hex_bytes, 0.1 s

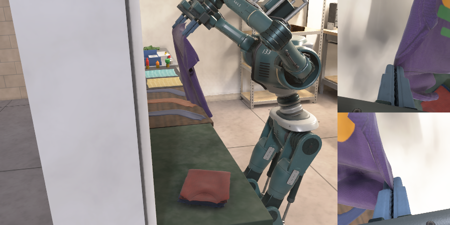R 22 183 1700, -70 70 -10, -70 -71 -9, 2. L 60 181 1429, -71 70 6, 70 70 17, 2. Base. Camera 1555, -2 34 94, 100 5 0

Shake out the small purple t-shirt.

7FF7A381F83A7EE7EDFFF7F98628207C68057F2FF0800800800
